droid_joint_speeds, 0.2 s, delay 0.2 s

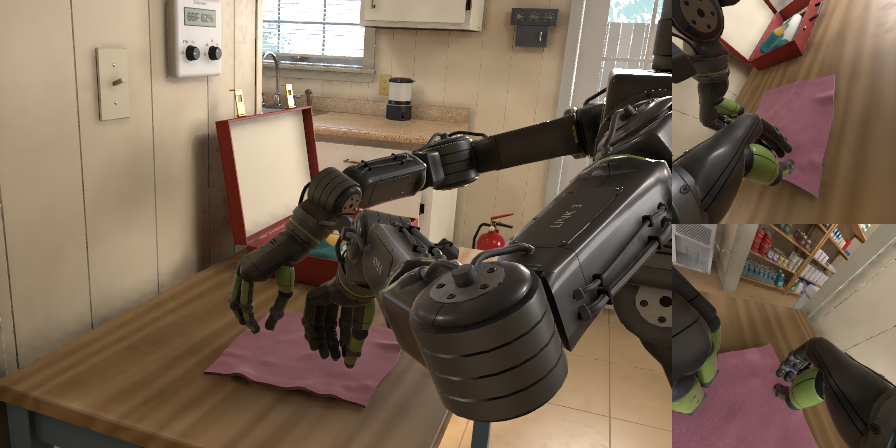R joints 70 5 -85 76 50 -52 34, 528 139 53, 3 5 -100, 71 70 6, 9, tips 15 35 124, 21 58 125, 4 59 125, -13 60 122, -28 61 110. L joints 47 65 -67 129 54 -52 19, 379 172 51, 1 1 -100, -69 72 0, 9, tips 15 -35 124, 21 -59 125, 4 -59 125, -12 -60 121, -27 -62 109. Torso joints 448. Base. Camera 106 920 461, 35 -89 -27, -92 -38 4

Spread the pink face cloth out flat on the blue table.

[-0.01, 0.21, 0.03, 0.31, -0.18, -0.22, 0.31, 0.76, 0.000, -0.013, 0.000, 0.001, 0.015, 0.000, 0.000, 0.018, 0.000, 0.000, 0.014, 0.000, 0.005, 0.014, 0.000, -0.05, 0.12, 0.06, 0.02, -0.06, 0.08, 0.18, 0.75, 0.000, 0.016, 0.000, 0.000, -0.015, 0.000, 0.000, -0.016, -0.001, 0.000, -0.014, 0.000, 0.000, -0.014, 0.000, 0.000, 0.000, 0.000, 0.00]
